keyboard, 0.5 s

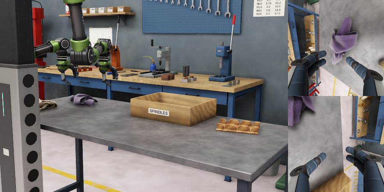R -199 296 2242, 33 83 45, 49 -56 67, 50, tips 0 -34 146, 12 33 147, -12 33 147. L -451 291 2262, 34 81 47, -48 59 -65, 50, tips 0 34 145, 12 -33 147, -12 -33 147. Base. Camera 458, 0 17 99, 100 0 0

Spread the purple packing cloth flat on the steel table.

B -1 21 0.0
